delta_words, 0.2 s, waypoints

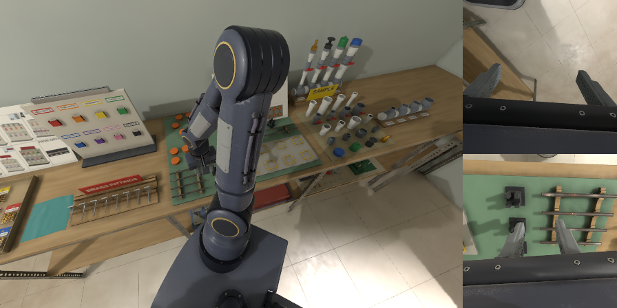R -110 621 357, 0 100 -1, -92 -1 -40, 44. L -463 482 -263, 0 100 0, -41 0 -91, 110. Base. Head -66 54. Camera 745, 0 81 58, 100 0 0

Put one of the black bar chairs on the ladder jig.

R right 26 down 26 away 44 cw 5 L right 0 B500500500
